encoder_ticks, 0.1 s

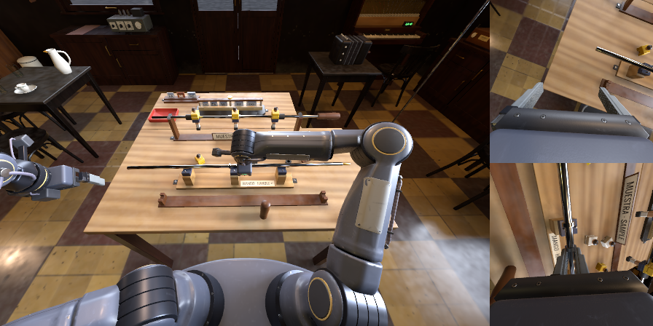R joints 7 54 63 103 96 -77 -7, 484 2 140, 42 0 -91, 91 2 42, 13. L joints 115 53 130 108 109 -89 23, 327 488 236, 40 12 -91, 29 -96 0, 110. Torso joints 486. Base. Head 0 50. Camera 49 2 675, 64 0 -77, 0 -100 0
2126,2658,2766,3215,3135,1171,1966,13,3353,2649,3525,3276,3287,1040,2312,110,486,0,0,2048,2047,2616

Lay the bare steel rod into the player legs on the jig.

2121,2695,2753,3188,3100,1180,1963,6,3354,2649,3527,3276,3288,1038,2311,110,485,0,0,2048,2047,2616
